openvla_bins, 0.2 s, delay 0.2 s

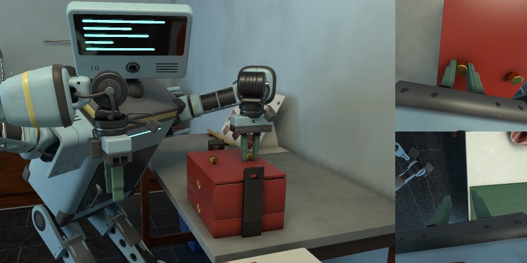R -169 121 765, 0 98 21, 46 19 -87, 41. L 151 71 1087, -1 97 22, -96 6 -27, 21. Base. Camera 479, 1 -98 -22

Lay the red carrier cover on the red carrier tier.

128 128 128 128 128 128 94 128 129 129 128 128 128 2 128 128 128
